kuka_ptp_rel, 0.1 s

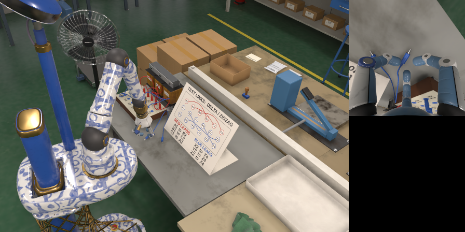R joints -52 39 -5 125 1 10 -69, 335 278 32, 11 4 -99, -43 90 -1, 28, tips 0 -22 133, 19 11 133, -20 11 133. Torso joints 585. Base. Camera 48 -1084 1359, 24 72 -65, 95 -30 1

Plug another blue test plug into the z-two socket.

PTP_REL {A1 -0.74, A2 0.61, A3 -0.36, A4 0.19, A5 -0.70, A6 -1.06, A7 -0.37}
GRIP(28.1)
